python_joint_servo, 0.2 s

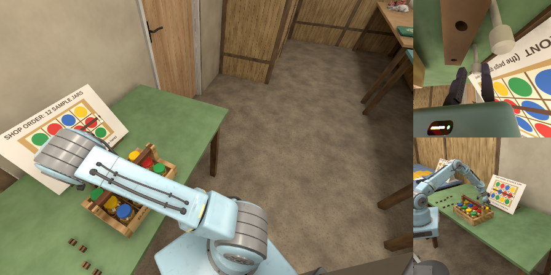R joints -41 61 -15 80 -36 30 75, 665 291 57, 47 -19 -86, 38 92 0, 29. Torso joints 525. Base. Camera 5 140 751, 55 -38 -75, -57 -82 0
arm.servo_j([-0.722, 1.069, -0.269, 1.389, -0.637, 0.526, 1.313])
arm.gripper.move(0.029)
torso.move(0.525)
base.move(0.000, 0.000, 0.000)

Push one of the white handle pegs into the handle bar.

arm.servo_j([-0.723, 1.069, -0.269, 1.389, -0.637, 0.526, 1.314])
